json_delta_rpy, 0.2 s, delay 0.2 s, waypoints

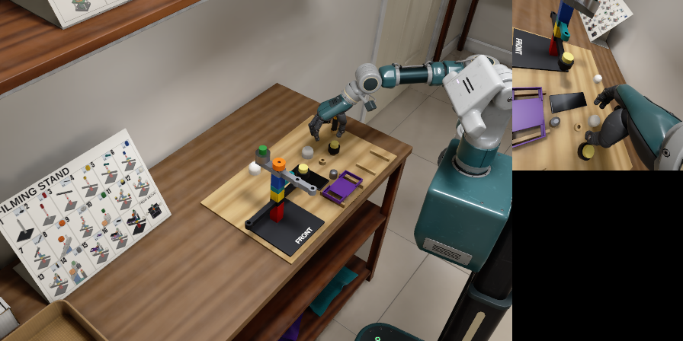R 480 -280 144, 1 0 -100, 79 61 0, 56, tips 15 11 124, 24 82 125, 6 82 125, -10 40 66, -22 39 60. Base. Camera 53 933 1179, 36 -63 -69, -87 -50 1

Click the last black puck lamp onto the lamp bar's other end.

{"arm": {"position": {"x": -1.3, "y": -72.0, "z": -50.2}, "rotation": {"roll": -0.1, "pitch": 0.2, "yaw": 1.9}, "thumb": {"thumb_x": 0.1, "thumb_y": -0.3, "thumb_z": 0.0}, "index": {"index_x": 0.0, "index_y": 0.2, "index_z": 0.0}, "middle": {"middle_x": 0.0, "middle_y": 0.2, "middle_z": 0.0}, "ring": {"ring_x": -0.1, "ring_y": 0.5, "ring_z": -0.4}, "little": {"little_x": 0.3, "little_y": -0.1, "little_z": 0.0}}, "base": {"forward": -0.1, "left": 0.0, "turn_left": 0.0}}
